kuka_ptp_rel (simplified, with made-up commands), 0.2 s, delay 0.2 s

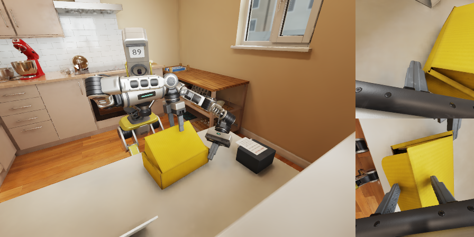R joints 120 16 -101 86 -70 86 -23, 465 -23 942, 17 1 -99, 99 2 17, 64. L joints 68 27 -57 67 -80 59 -46, 617 51 831, 28 -77 -57, -94 -33 0, 0. Torso joints 242. Base. Camera 999 -370 1309, -74 49 -45, 57 82 -3

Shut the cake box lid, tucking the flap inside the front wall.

R: PTP_REL {A1 1.76, A2 1.08, A3 -2.03, A4 7.35, A5 -8.41, A6 -4.16, A7 7.49}
R: GRIP(52.2)
